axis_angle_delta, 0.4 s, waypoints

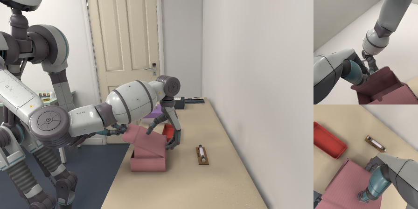R 716 9 885, -62 -11 -78, 77 12 -63, 88, tips 21 6 153, 30 114 154, 6 114 154. L 553 -19 930, 94 15 -32, -32 -5 -95, 0, tips 20 -50 153, 30 -63 155, 6 -63 154. Base. Camera 932 -795 1295, -25 92 -29, 97 24 -6

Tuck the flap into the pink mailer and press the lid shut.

right position: 0.1 0.0 0.1; rotation: -0.09 1.00 -0.01 3.2; gripper: 7.4; thumb: 0.0 0.0 0.0; index: 0.0 -0.5 0.0; middle: 0.0 -0.4 0.0
left position: 0.3 0.1 -0.7; rotation: 0.16 -0.99 -0.02 0.9; gripper: 0.1; thumb: 0.2 -0.6 -0.1; index: -0.1 0.4 -0.1; middle: 0.0 0.0 0.0
base: 0.0 0.0 0.0
